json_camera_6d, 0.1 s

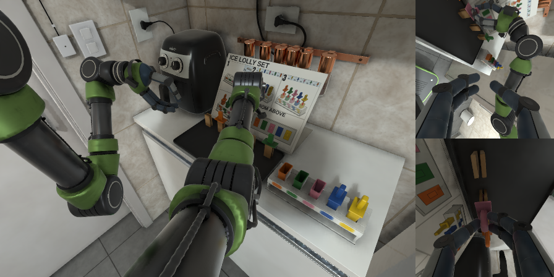R 111 -73 769, -22 50 84, -69 52 -50, 9, tips 0 -14 146, 12 12 148, -12 12 148. L -96 -104 563, 81 56 17, 52 -55 -66, 17, tips 0 18 145, 12 -17 147, -12 -17 147. Base. Camera 1489, -9 -75 -66
{"right": {"position": [0.111, -0.073, 0.769], "rotation": [0.685, 0.691, -0.231, -0.694, 0.521, -0.498], "gripper": 0.009, "thumb": [0.000, -0.014, 0.146], "index": [0.012, 0.012, 0.148], "middle": [-0.012, 0.012, 0.148]}, "left": {"position": [-0.096, -0.104, 0.563], "rotation": [0.269, -0.621, 0.736, 0.515, -0.553, -0.655], "gripper": 0.017, "thumb": [0.000, 0.018, 0.145], "index": [0.012, -0.017, 0.147], "middle": [-0.012, -0.017, 0.147]}, "base": [0.000, 0.000, 0.000]}

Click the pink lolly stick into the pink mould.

{"right": {"position": [0.111, -0.073, 0.770], "rotation": [0.685, 0.691, -0.232, -0.694, 0.521, -0.498], "gripper": 0.000, "thumb": [0.000, 0.006, 0.136], "index": [0.012, -0.004, 0.140], "middle": [-0.012, -0.003, 0.139]}, "left": {"position": [-0.095, -0.104, 0.563], "rotation": [0.269, -0.621, 0.736, 0.515, -0.553, -0.655], "gripper": 0.017, "thumb": [0.000, 0.018, 0.145], "index": [0.012, -0.016, 0.147], "middle": [-0.012, -0.017, 0.147]}, "base": [0.000, 0.000, 0.000]}
